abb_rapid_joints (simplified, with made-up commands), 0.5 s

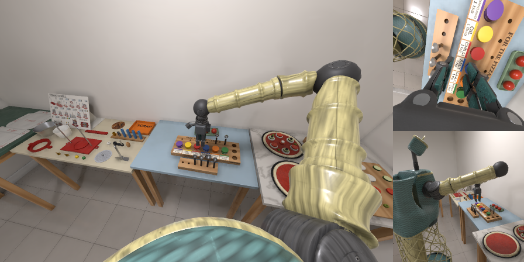R joints 123 56 46 121 -83 -68 2, 623 -286 172, 1 0 -100, 82 -57 1, 32. Torso joints 704. Base. Head -24 41. Camera 127 -35 740, 69 -31 -66, -41 -91 0
MoveAbsJ [122.7,56.2,46.4,121.3,-82.8,-67.8,2.1], v10, fine, tool0;
g_MoveTo 32.0;
Set_torso [703.6];
Set_base [0.0,0.0,0.0];
Set_head [-24.1,41.3];

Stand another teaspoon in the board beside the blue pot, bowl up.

MoveAbsJ [120.6,50.5,47.7,125.9,-84.2,-64.6,12.1], v200, fine, tool0;
g_MoveTo 31.5;
Set_torso [704.5];
Set_base [-0.1,0.0,0.0];
